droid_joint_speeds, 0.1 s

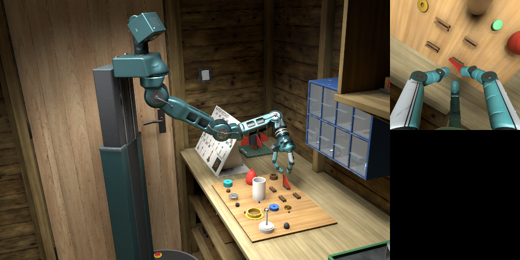R joints -22 50 55 -50 -92 -107, 645 103 898, 10 -16 -98, -50 84 -19, 25, tips 0 -21 153, 18 11 153, -18 10 153. Torso joints 640. Base. Camera 659 -1450 1627, -26 91 -32, 97 25 -5

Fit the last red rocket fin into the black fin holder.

[0.00, -0.05, -0.30, 0.01, 0.22, 0.26, 0.83, 0.000, 0.000, 0.000, 0.000, 0.000, 0.000, 0.000, 0.000, 0.000, -0.001, 0.000, 0.000, 0.00]
